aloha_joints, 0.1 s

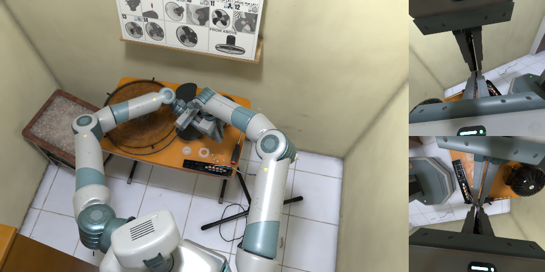R joints 103 -6 -115 72 -70 83 -9, 614 71 866, -4 -23 -97, 99 -17 0, 13. L joints 66 44 -79 83 -39 60 95, 618 99 852, -15 -90 -40, -99 17 0, 5. Torso joints 627. Base. Camera -2 -182 2259, 39 20 -90, 41 -91 -3
[1.157, 0.767, -1.383, 1.454, -0.687, 1.050, 1.650, 0.04, 1.802, -0.105, -2.013, 1.252, -1.228, 1.444, -0.158, 0.10, 0.627, 0.000, 0.000, 0.000]

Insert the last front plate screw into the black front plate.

[1.164, 0.772, -1.371, 1.466, -0.674, 1.043, 1.659, 0.04, 1.836, -0.082, -1.992, 1.275, -1.208, 1.466, -0.163, 0.11, 0.627, 0.000, 0.000, 0.000]
